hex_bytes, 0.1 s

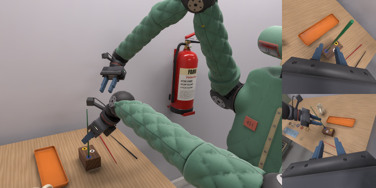R -146 328 998, -26 62 -74, -89 14 43, 35. L -178 438 762, -61 75 25, 38 0 92, 39. Camera 579, 1 32 95, 100 -3 0

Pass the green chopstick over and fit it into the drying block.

800800800800800800AD87EE7FE77A800800800938
